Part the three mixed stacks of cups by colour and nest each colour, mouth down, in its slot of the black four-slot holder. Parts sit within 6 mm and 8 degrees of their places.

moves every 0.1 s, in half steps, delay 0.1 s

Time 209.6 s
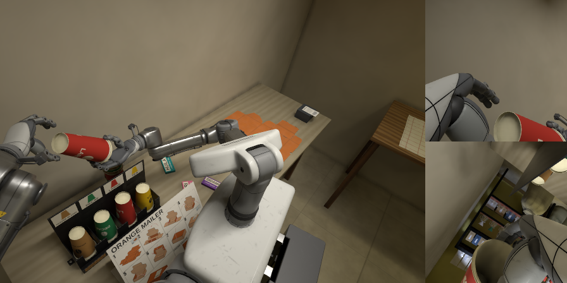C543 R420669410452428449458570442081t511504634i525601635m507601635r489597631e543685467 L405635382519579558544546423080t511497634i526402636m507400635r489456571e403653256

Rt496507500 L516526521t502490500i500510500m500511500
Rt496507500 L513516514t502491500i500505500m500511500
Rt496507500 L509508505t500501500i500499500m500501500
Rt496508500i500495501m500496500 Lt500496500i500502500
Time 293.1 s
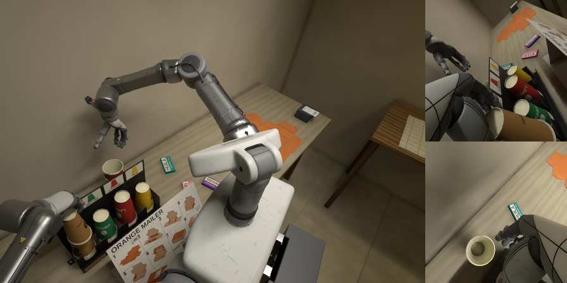C543 R412698444470590467548543576103t509490633i525612635m507612635r489613632e492607450 L405705363486598512458505409046t513481634i526420635m507418635r489454562e407665248

R492564506545496473500 Lt498493499i500503500
R494580501538496478500 Lt498493499
R498590495527498483500 Lt498493499
R502590490519498489500 Lt498492499i499505499m500504499
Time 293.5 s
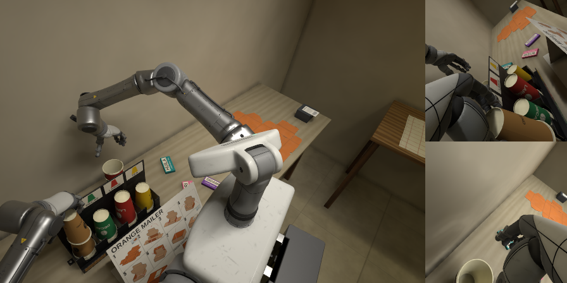C543 R411709448486599494552513585103t509490633i525612635m507612635r489613632e479613439 L405705363486598512458505409046t513481634i526420635m507418635r489454562e407665248

R504570489512498492500 Lt498492499
R505544491507498497500 Lt498492499
R504520494 Lt498492499i500504500
Lt498492499
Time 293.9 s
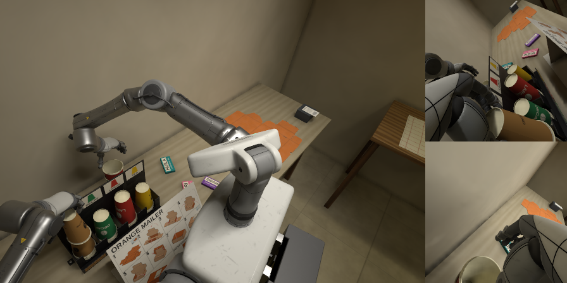C543 R411724448492600504551500586103t509490633i525612635m507612635r489613632e472624433 L405705363486598512458505409046t513481634i526420635m507419635r489454562e407665248

L504498500t498492499
Lt498492499
Lt498492499
Lt498492499
R505498502 L503498503t498492499
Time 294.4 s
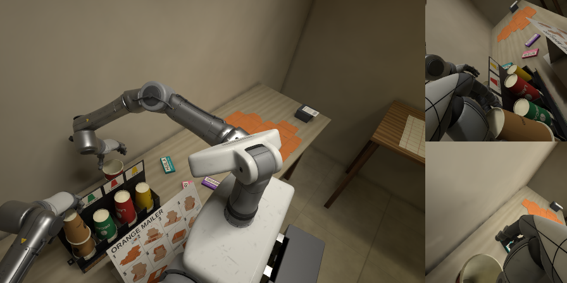C543 R411724447492600504551500586103t509490633i525612635m507612635r489613632e472624433 L405705363486598512458505409045t513481634i526420636m507419635r489454562e407665248

Lt498492499
L503498503t498492499
Lt498492499
Lt497493499
Lt497493499
R503506501 L500500504t497493499
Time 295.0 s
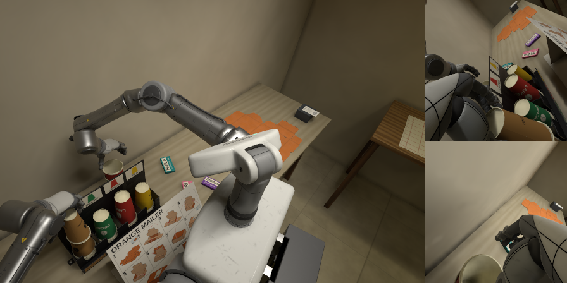C543 R411724448492600504551500586103t509490633i525612635m507612635r489613632e472624433 L405705363486598512458505409045t513481634i526420636m507419635r489454562e407665248

R503518501 L495502509498500501500t497492499
R503530501 L488508517t497492499
R503540501502500499500 L481516522497500499500t497492498
R503542501 L483530521t497493498
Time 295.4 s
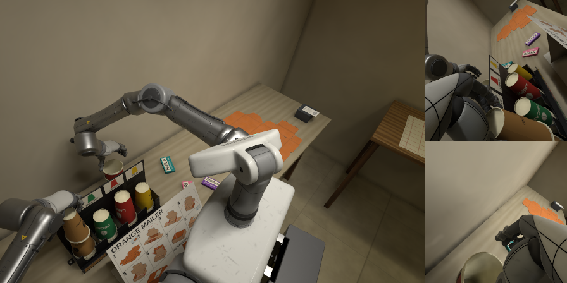C543 R411729448492600504551500586103t509490633i525612635m507612635r489613632e471629432 L403707365486598511458505409045t513481634i526420636m507419635r489454562e406666252

R503542501 L490548511498500501500t497493499
R503532501 L500562504t497493499
R506524499 L504570498t497492499
R504512500 L504570500t497492499
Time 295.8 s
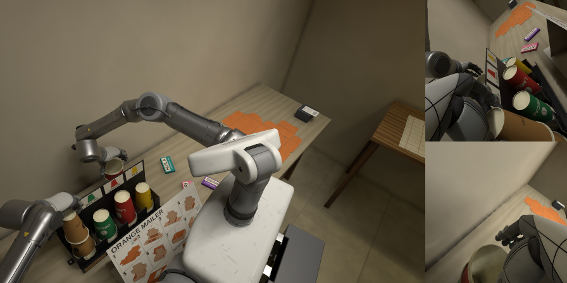C543 R411737448493600505551499586103t509490633i525612635m507612635r489613632e469635431 L400718368486599510458503409045t513481634i526421636m507419635r489454562e408673254

L504572498t497492499
L503572501t497492499
L503572501t497492499
L502562499t497492499
